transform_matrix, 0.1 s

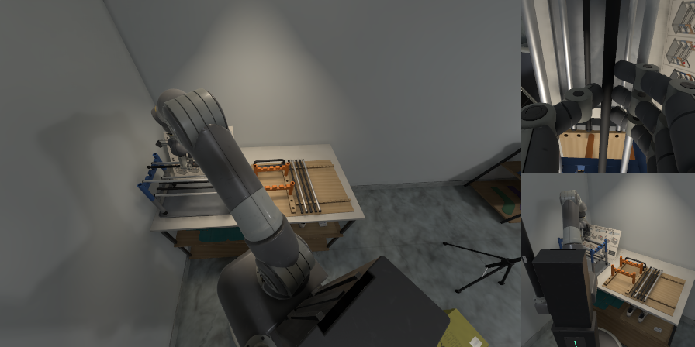R 694 65 277, 0 0 -100, 85 -53 0, 7, tips 0 -17 175, 30 14 178, 0 14 178, -30 13 178. Base. Head -35 50. Camera 3 113 920, 52 -36 -77, -57 -82 0
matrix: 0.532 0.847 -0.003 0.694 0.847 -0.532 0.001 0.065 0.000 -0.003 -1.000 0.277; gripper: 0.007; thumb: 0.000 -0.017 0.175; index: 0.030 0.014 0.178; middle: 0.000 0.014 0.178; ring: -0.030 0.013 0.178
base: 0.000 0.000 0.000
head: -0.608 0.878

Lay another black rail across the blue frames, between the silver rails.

matrix: 0.532 0.847 0.000 0.694 0.847 -0.532 0.002 0.065 0.001 -0.001 -1.000 0.263; gripper: 0.000; thumb: 0.000 -0.005 0.171; index: 0.030 0.009 0.176; middle: 0.000 0.007 0.176; ring: -0.030 0.006 0.176
base: 0.000 0.000 0.001
